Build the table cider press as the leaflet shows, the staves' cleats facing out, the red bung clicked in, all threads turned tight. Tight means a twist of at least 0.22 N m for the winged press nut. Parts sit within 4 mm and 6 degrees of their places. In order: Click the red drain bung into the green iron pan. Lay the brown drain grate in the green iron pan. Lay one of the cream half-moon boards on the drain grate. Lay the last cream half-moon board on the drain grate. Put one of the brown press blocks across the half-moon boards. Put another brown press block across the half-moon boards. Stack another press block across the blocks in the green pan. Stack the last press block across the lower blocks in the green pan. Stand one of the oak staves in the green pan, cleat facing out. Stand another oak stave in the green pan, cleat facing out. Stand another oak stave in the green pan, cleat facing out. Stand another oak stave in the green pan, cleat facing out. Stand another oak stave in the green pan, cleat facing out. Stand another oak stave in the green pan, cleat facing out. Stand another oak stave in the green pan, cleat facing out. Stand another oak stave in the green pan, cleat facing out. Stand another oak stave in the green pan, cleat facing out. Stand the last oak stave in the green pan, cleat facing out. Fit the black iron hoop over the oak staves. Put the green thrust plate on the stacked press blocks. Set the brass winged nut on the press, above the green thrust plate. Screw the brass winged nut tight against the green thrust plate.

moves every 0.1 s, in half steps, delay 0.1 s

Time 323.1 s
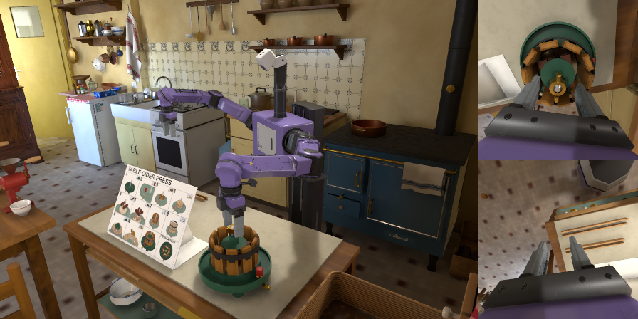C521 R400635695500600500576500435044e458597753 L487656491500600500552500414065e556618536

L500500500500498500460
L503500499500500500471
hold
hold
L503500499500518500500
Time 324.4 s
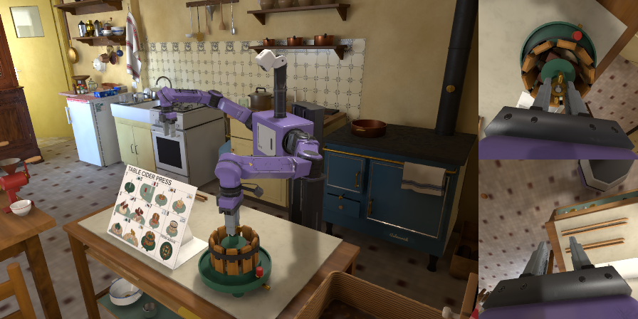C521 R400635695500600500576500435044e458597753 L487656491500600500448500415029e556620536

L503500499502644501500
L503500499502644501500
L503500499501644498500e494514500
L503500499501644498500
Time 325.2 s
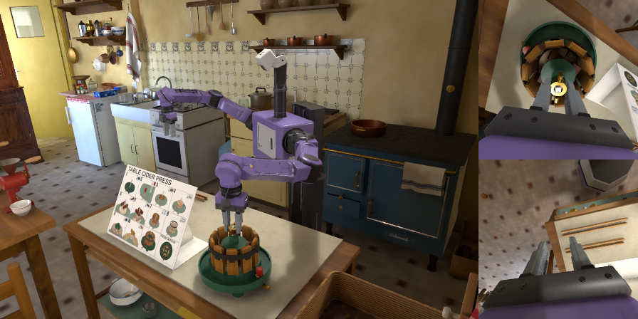C521 R400635695500600500576500435044e458597753 L487657491500600500410500543029e555623536

L501500498500644500500
L501500498500638500500
Re499500502 L501500498500628500500e491514501
L501500498500600500500
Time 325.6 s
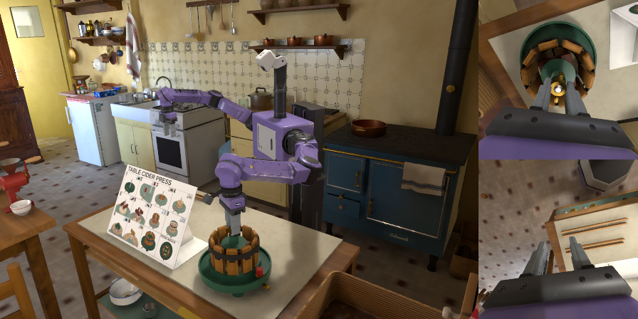C521 R400635695500600500576500435044e458598753 L487657491500600500473500596029e554626536

L501500498500564500500
hold
hold
hold
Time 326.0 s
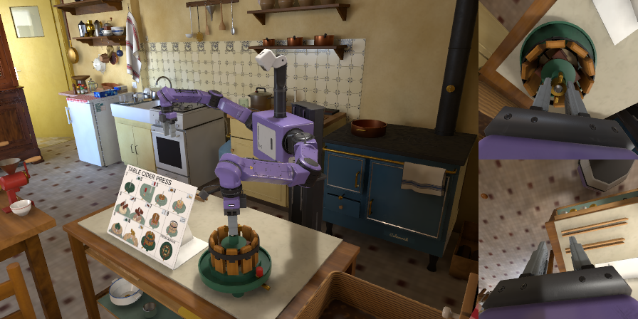C521 R400635695500600500576500435044e458598753 L487657491500600500500500600029e554627536

hold
L501500498500500500539
hold
hold
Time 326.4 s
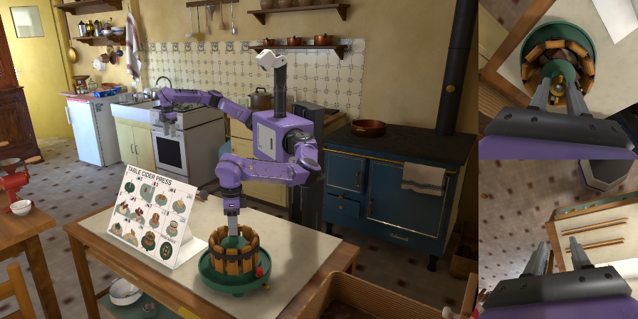C521 R400635695500600500576500435044e458598753 L488657491500600500500500600066e554627536

hold
L499498502500494500500
L499498502500464500500
L500500500500430500500
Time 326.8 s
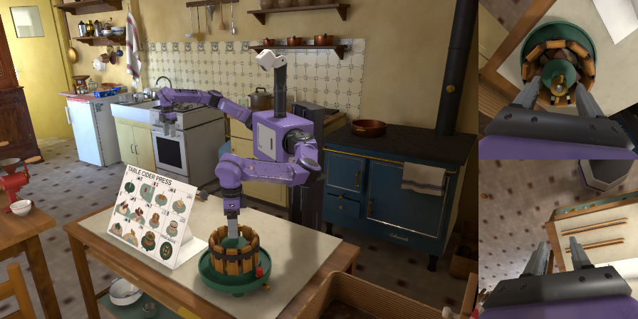C521 R400635695500600500576500435044e458598753 L487657491500600500496500600068e554627536

L500500500500394500500
L500500500500370500500e503492497
L502500501500358500500
L500500500500352500500
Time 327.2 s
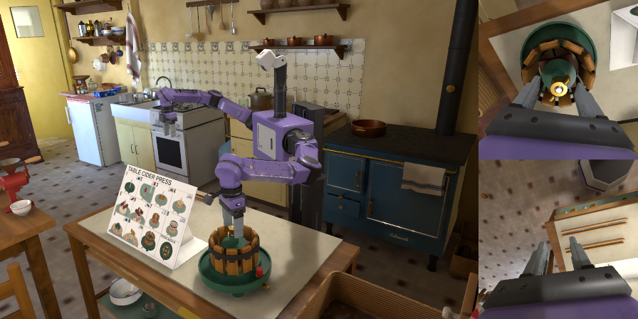C521 R400635695500600500576500435044e458597753 L487657491500600500446500584068e554625536

L500500500500350500500
L500500500500350500500
L500498500500350500500e501488498
L502498501498350499500
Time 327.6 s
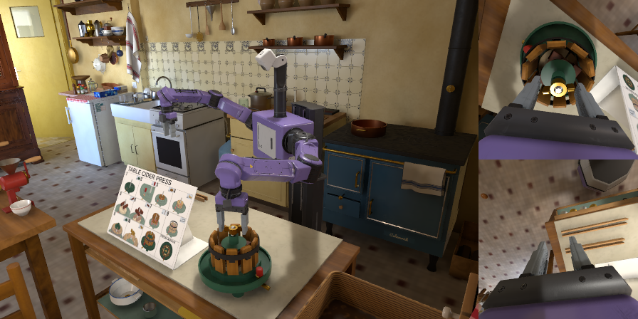C521 R400635695500600500576500435044e458597754 L487657491500600500400500509068e555623536

L502498501501348498500
L502500501501348498500
L500500500500348500500e498488499
L500500500498350499500
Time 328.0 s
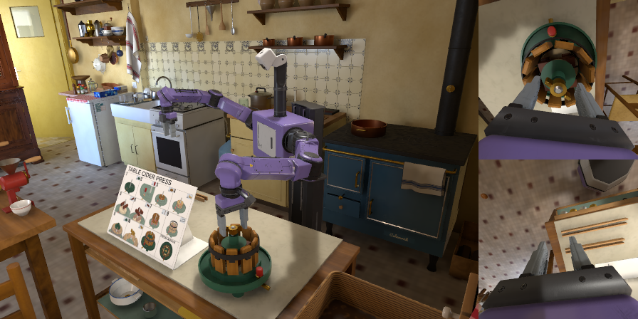C521 R400635695500600500576500435044e458597754 L488657491500600500419500441068e556621536

L500500500498350499500
L500498500500350500500e500492500
L500500500500350500500
L500500500500350500500
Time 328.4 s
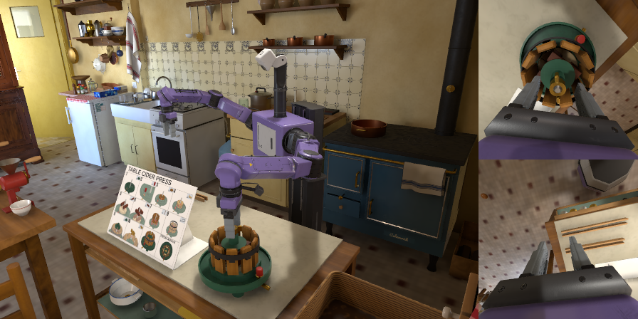C521 R400635695500600500576500435044e458597753 L487657491500600500498500400068e556619536

L500500500500350500500
L500498500500348500500e502490501
L502500501498348499500
L502500501498350499500
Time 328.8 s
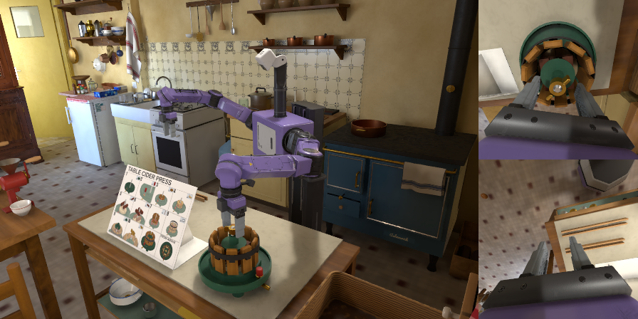C521 R400635695500600500576500435044e458597754 L487657491500600500564500423068e556617536

L500500500498362499500
L500498500500378500500
L499498502500416500500e501498503
L500500500500452500460
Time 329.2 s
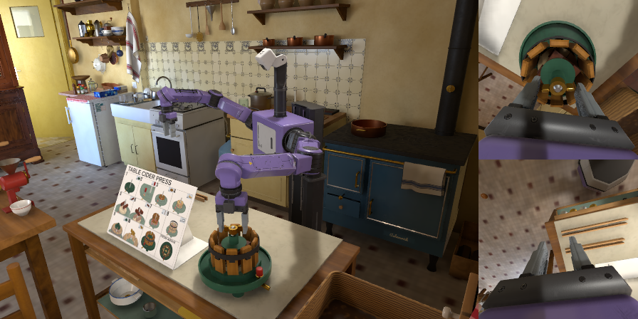C521 R400635695500600500576500435044e458597754 L487657491500600500600500492068e557615536

L500500500500482500460
L500500500500494500460
L501500498500500500490
L501500498500506500490
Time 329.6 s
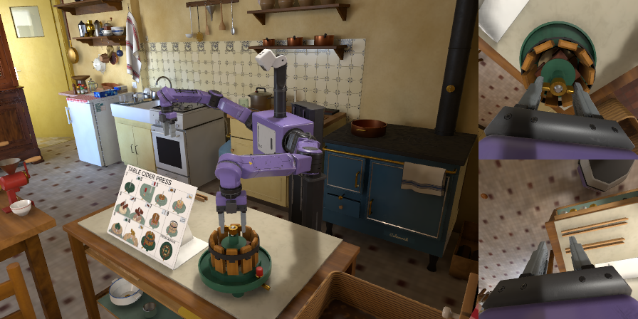C521 R400635695500600500576500435044e458597753 L487657491500600500600500500057e556616536

L501500498500534500490
L501500498500570500500
L501500498500606500500
L503500499500630500500
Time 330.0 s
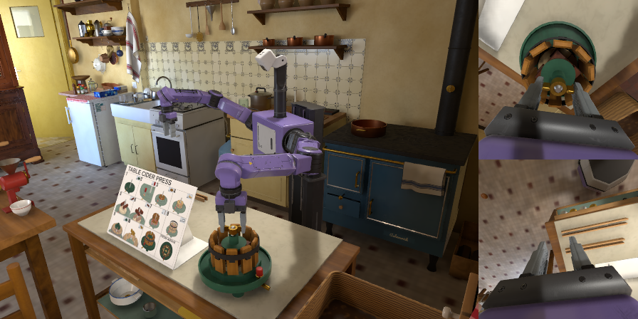C521 R400635695500600500576500435044e458597753 L487657491500600500598500480057e556616536

L503500499502644501500e499516497
L503500499502650501500
L503500499502652501500
L503500499502652501500
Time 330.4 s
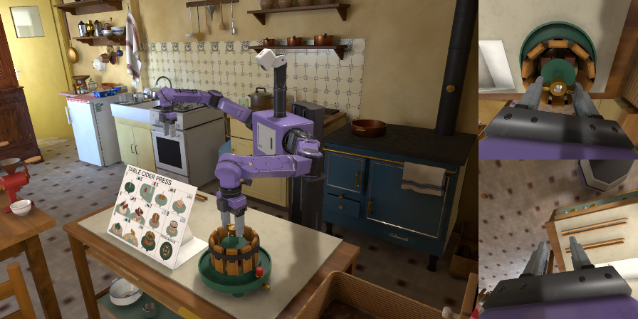C521 R400635695500600500576500435044e458597754 L487657491500600500557500418057e556618536

L503500499502652501500
L503500499503652499500e497514501
L503500499503652499500
L503500499503652499500
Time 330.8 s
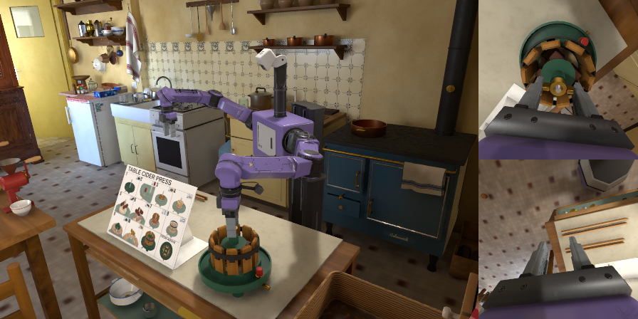C521 R400635695500600500576500435044e458597754 L487657491500600499479499402057e556619536

L503500499503652499500
L503500499503652499500e492514500
L503500499503652499500
L503500499501652498500
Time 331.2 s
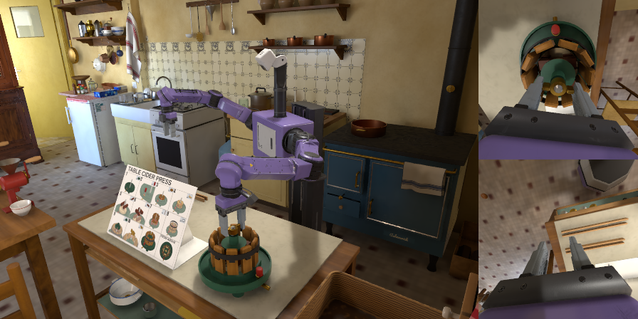C521 R400635695500600500576500435044e458597753 L487657491499600499414499449057e556621536

L503500499501652498500
L503500499501652498500e494514500
L501500498501652498500
L501500498501652498500
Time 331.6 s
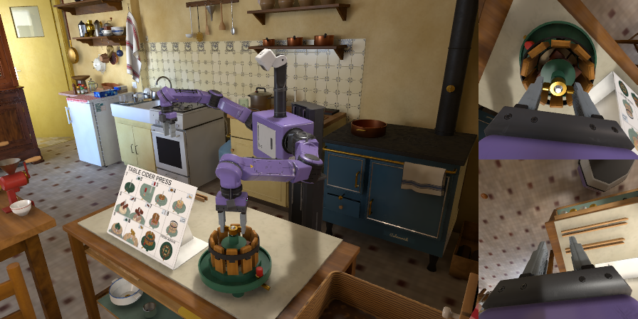C521 R400635695500600500576500435044e458597753 L487657491499600500404499528057e556623536

L501500498501652498500
L501500498499650497500e492514500
L501500498499640497500
L501500498498622499500
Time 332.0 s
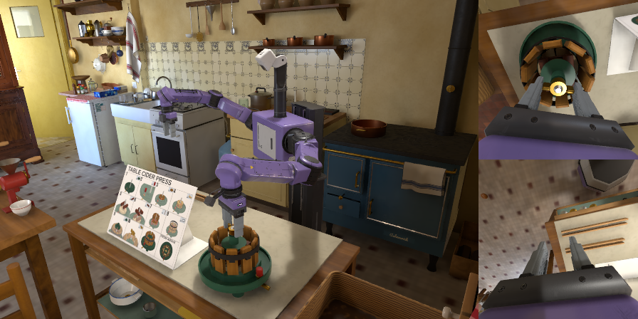C521 R400635695500600500576500435044e458598753 L487657491499600500464499593057e555626536

L501500498498586499500
hold
hold
hold
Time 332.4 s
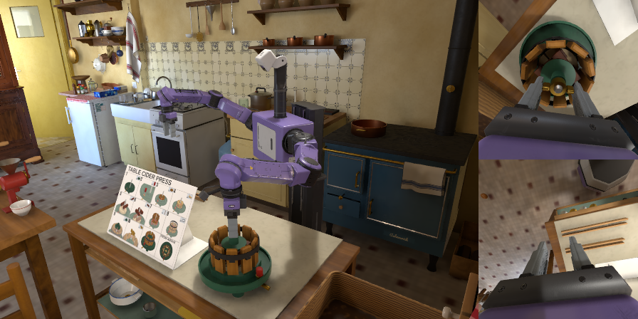C521 R400635695500600500576500435044e458598753 L487657491500600500500500600057e554626536

hold
hold
L501500498498500499511
hold
hold
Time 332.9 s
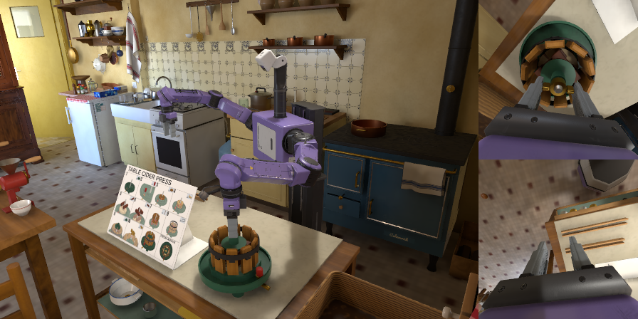C521 R400635695500600500576500435044e458598753 L487657491500600500501500600063e554626536

hold
L500500500500482500500
Re499500502 L500500500500448500500e498500499
L500500500500412500500
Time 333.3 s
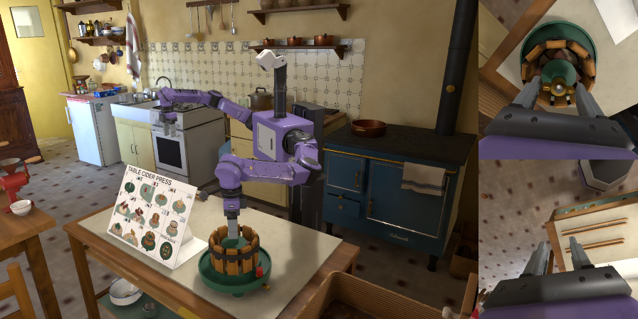C521 R400635695500600500576500435044e458598753 L487657491500600500497500600068e554626536

L500500500500380500500
L500500500500362500500
L502498501500354500500e506490500
L502498501500350500500
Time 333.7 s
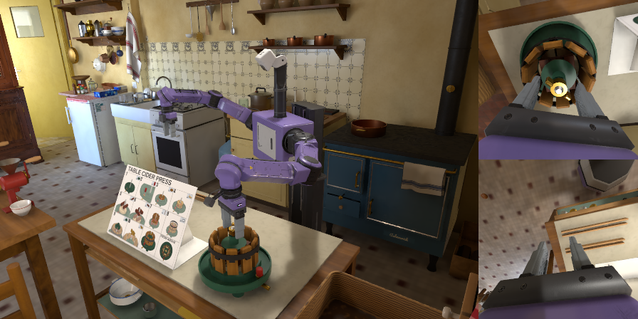C521 R400635695500600500576500435044e458598753 L487657491500600500431500572068e555625536

L499500502500350500500
L499500502498350499500
L500500500498350499500e501490498
L500498500498348499500
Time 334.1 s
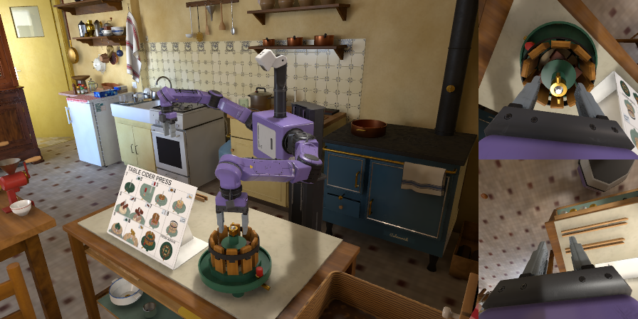C521 R400635695500600500576500435044e458598753 L487657491500600500400500509068e555623536

L500500500500348500500
L500500500500348500500
L500500500500350500500e500488500
L502498501500350500500
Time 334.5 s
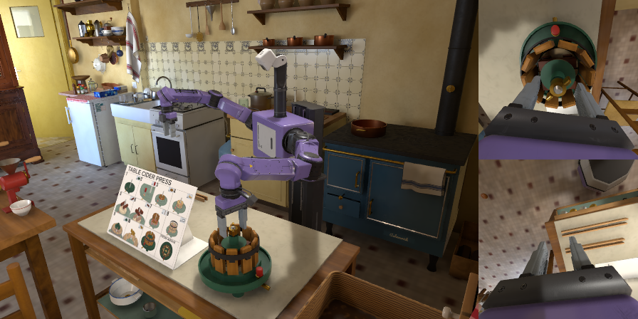C521 R400635695500600500576500435044e458597754 L487657491500600500433500426068e556621536

L502500501500350500500
L500498500500348500500e500492500
L500500500500348500500
L500500500500348500500
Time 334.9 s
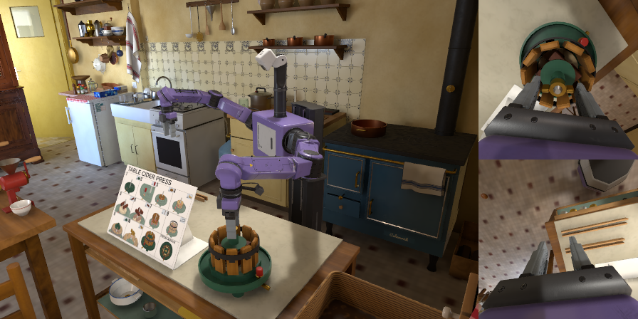C521 R400635695500600500576500435044e458597754 L487657491500600500508500400068e556619536

L500500500500348500500
L500500500498350499500
L500498500498350499500e500494500
L500500500500356500500
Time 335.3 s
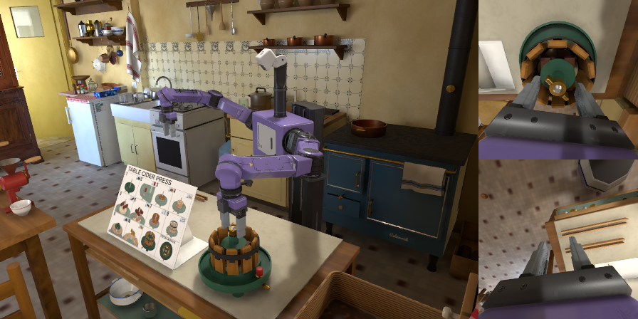C521 R400635695500600500576500435044e458597754 L487657491500600500572500431068e557617536

L500500500500366500500
L502500501500394500500
L502498501500434500500
L502498501500468500460
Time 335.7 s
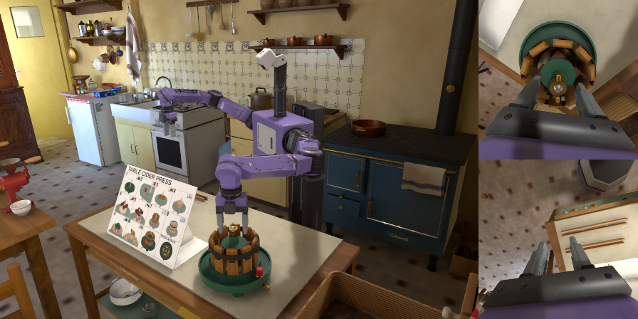C521 R400635695500600500576500435044e458597754 L487657491500600500600500492068e557616536

L500500500500490500460
L500500500500498500460
L500500500500500500470
hold
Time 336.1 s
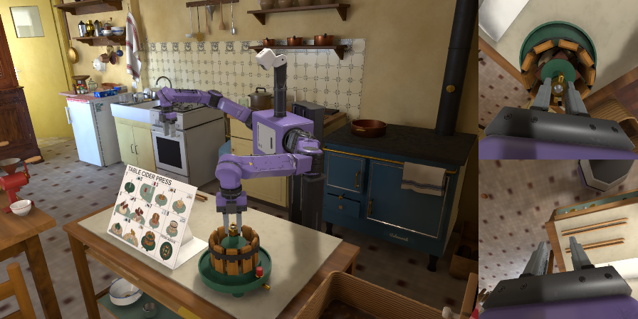C521 R400635695500600500576500435044e458597754 L487657491500600500600500501029e557616536

hold
L502500501500518500500
L502500501500552500500
L502500501500590500500
L502502501500620500500e500510500
L502502501500638500500
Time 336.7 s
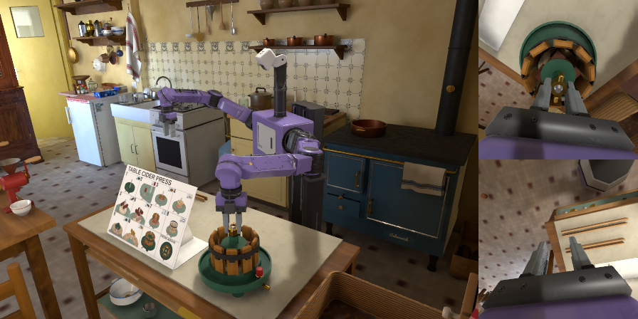C521 R400635695500600500576500435044e458597754 L487657491500600500596500472029e557616536

L503502499500646500500
L503502499500650500500e497516497
L503502499500650500500
L503502499500650500500
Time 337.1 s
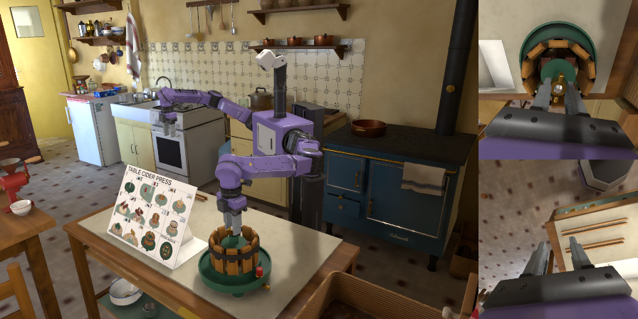C521 R400635695500600500576500435044e458598753 L487657491500600500548500413029e556618536

L503502499502650501500
L503502499503652499500e496516501
L503502499501652498500
L503502499501652498500
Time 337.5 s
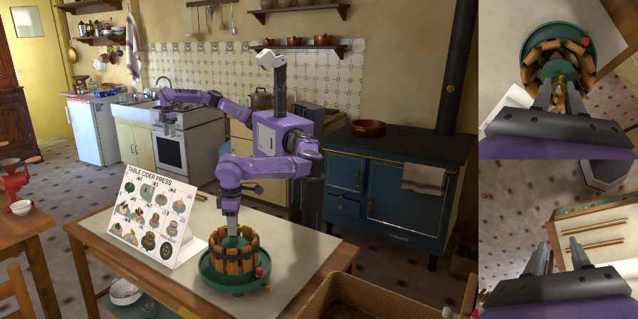C521 R400635695500600500576500435044e458598754 L487657491500600500469500405029e556620536

L503502499501650498500
L503502499501650498500e494514498
L503502499501650498500
L503502499501650498500
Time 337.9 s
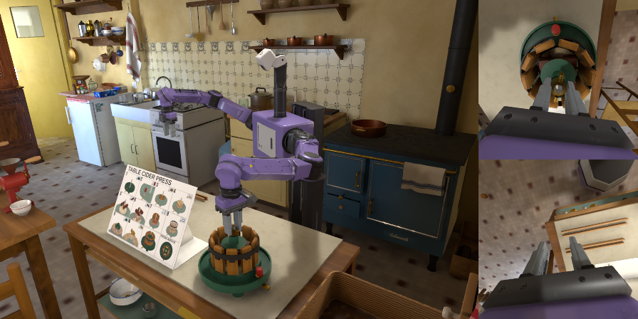C521 R400635695500600500576500435044e458597754 L487657491500600500410499457029e556622536

L503502499501652498500
L501502498501652498500e492516500
L501502498501652498500
L501502498501650498500
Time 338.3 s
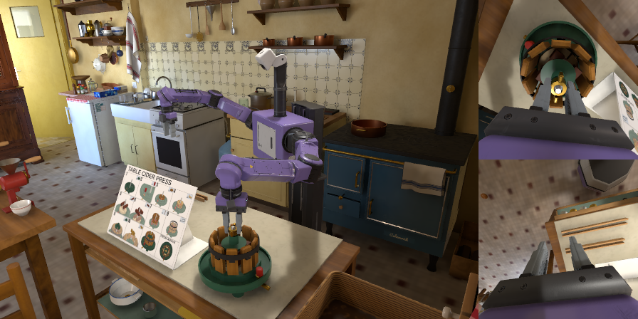C521 R400635695500600500576500435044e458597754 L487658491499600500407500537029e555624536

L501502498501650498500
Re502500501 L501502498500644500500e494514500
L501502498500634500500
L501502498500606500500
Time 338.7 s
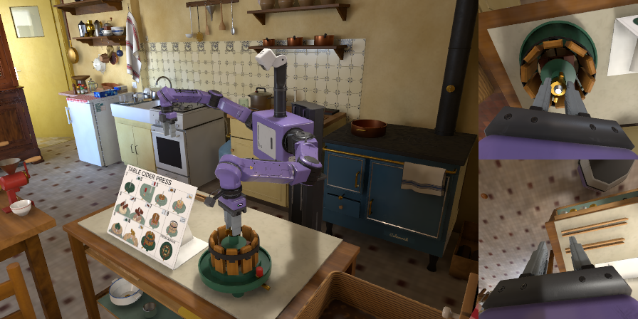C521 R400635695500600500576500435044e458597754 L487658491500600500454500589029e555626536

L501502498500566500500
hold
hold
hold
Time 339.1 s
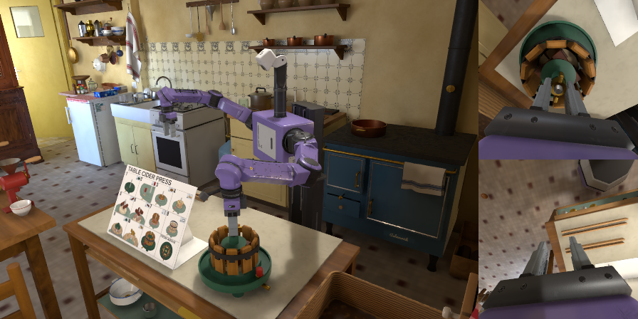C521 R400635695500600500576500435044e458597753 L487658491500600500498500600029e554627536

hold
L501500498500500500539
hold
hold
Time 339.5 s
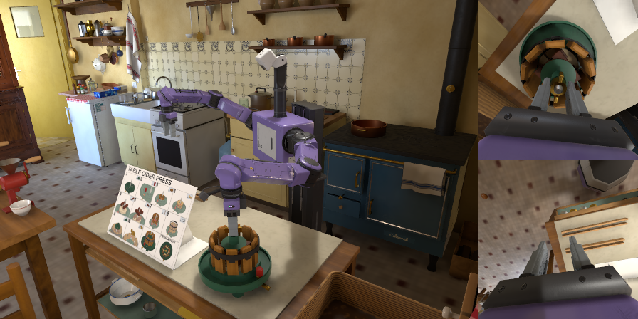C521 R400635695500600500576500435044e458597753 L488658491500600500499500600062e554627536

hold
L499500502500496500500
L499500502500466500500
L500500500500432500500
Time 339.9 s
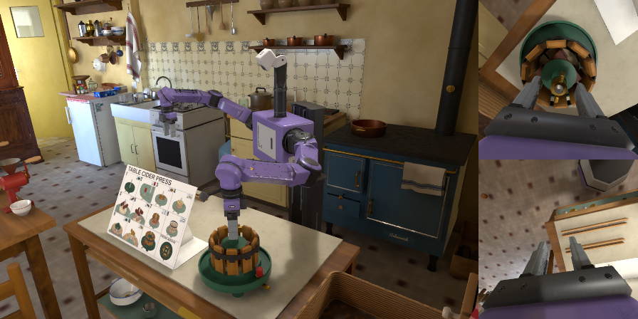C521 R400635695500600500576500435044e458597753 L487658491500600500496500600068e554627536

L500500500500394500500e502490501
L500500500500372500500
L500500500500358500500
L500500500498352499500e503490499
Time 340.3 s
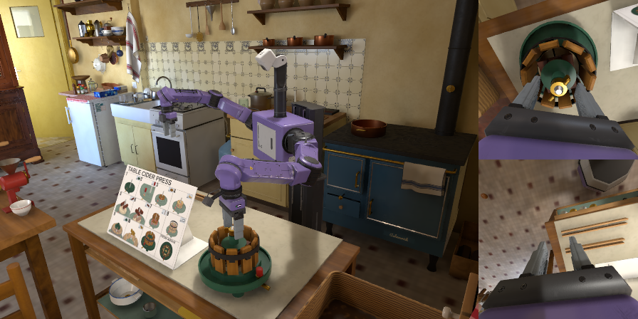C521 R400635695500600500576500435044e458597753 L487658491500600500438500579068e555625536

L500498500498350499500
L500498500500350500500
L500500500500350500500
L500500500500350500500e504490501
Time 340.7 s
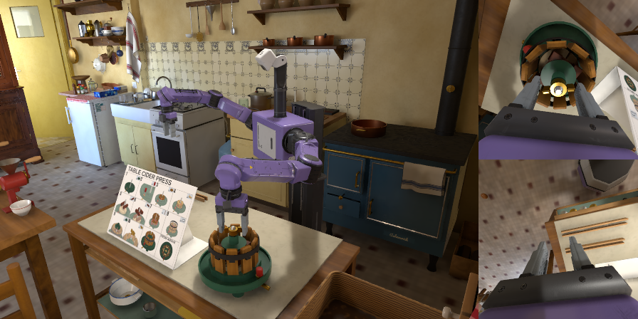C521 R400635695500600500576500435044e458597753 L487658491500600500402500519068e555624536

L502500501500350500500
L502500501500350500500
L502498501500350500500e501492498
L500500500500350500500
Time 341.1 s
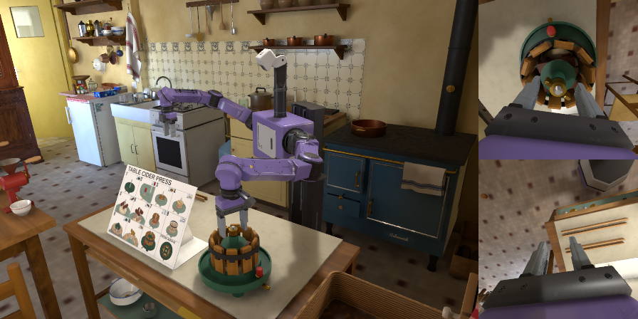C521 R400635695500600500576500435044e458597753 L487658491500600500425500434068e556621536

L500500500500350500500
L500500500498350499500
L500500500500350500500
L500498500500350500500e498492499
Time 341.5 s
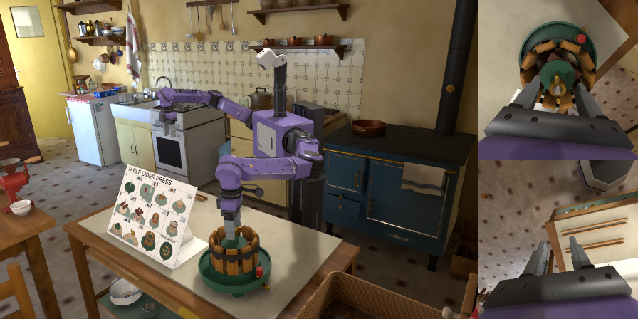C521 R400635695500600500576500435044e458597754 L487658491500600500497500400068e557619536

L500498500500350500500
L500500500500350500500
L500500500500350500500
L502500501500352500500
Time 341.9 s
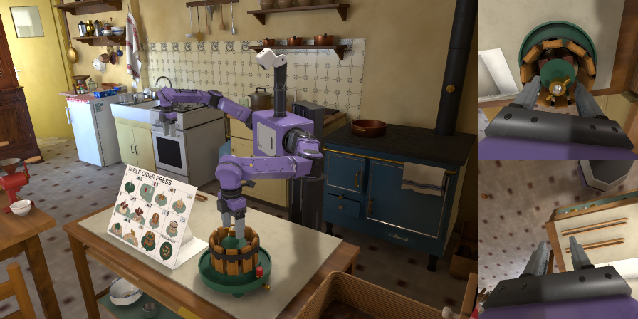C521 R400635695500600500576500435044e458597754 L487658491500600500571500429068e557618536

L502498501500362500500e500494500
L500498500500378500500
L500500500500416500500
L500500500500452500460
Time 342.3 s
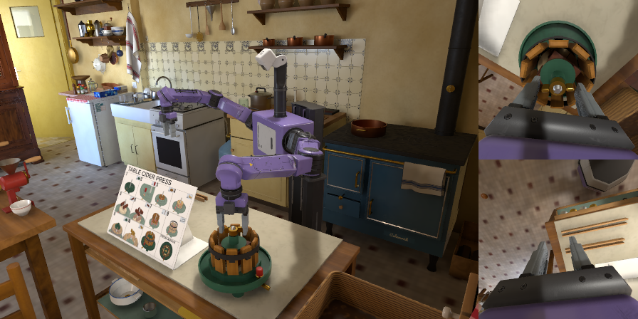C521 R400635695500600500576500435044e458597754 L487658491500600500600500490068e557617536

L500500500500480500460
L499500502500494500460
L502500501500500500490
L502500501500506500490
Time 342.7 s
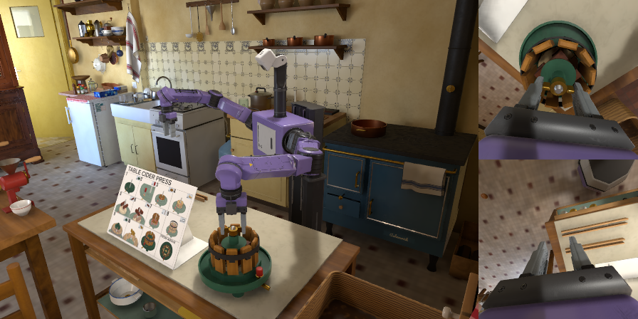C521 R400635695500600500576500435044e458597754 L487658491500600500600500499057e557616536

L502500501500534500490
L502500501500570500500
L502500501500606500500
L502500501500630500500
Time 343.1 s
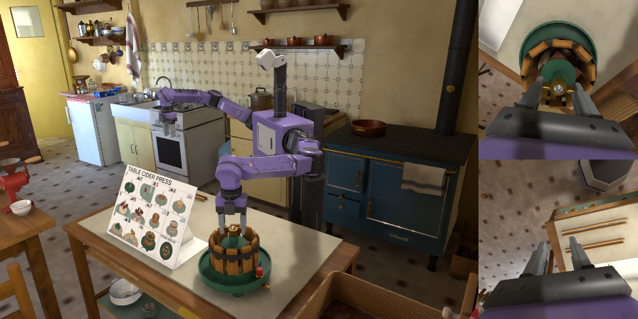C521 R400635695500600500576500435044e458597754 L487658491500600500596500471057e557617536

L502500501500642500500e500512500
L502500501500648500500
L502500501500650500500
L502500501500652500500e497516497
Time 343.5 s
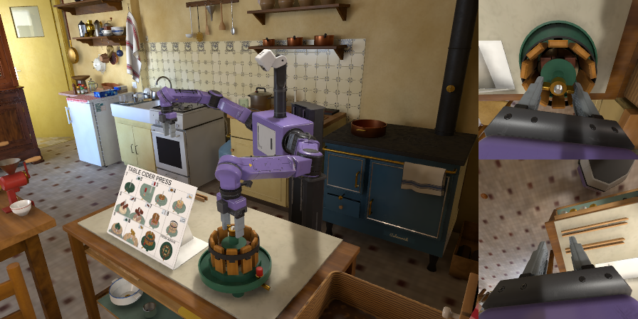C521 R400635695500600500576500435044e458598753 L487658491500600500548500412057e556618536

L503500499500652500500
L504500499502652501500
L504500499502650501500
L503500499503650499500e494514500
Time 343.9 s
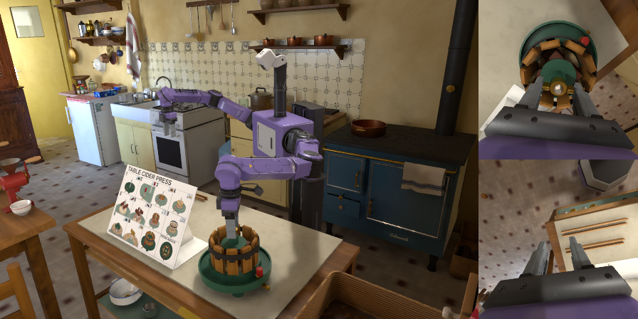C521 R400635695500600500576500435044e458597754 L487658491500600500468500405057e556620536

L503500499503650499500
L503500497503650499500
L503500497501650498500
L503500497501650498500e496514501
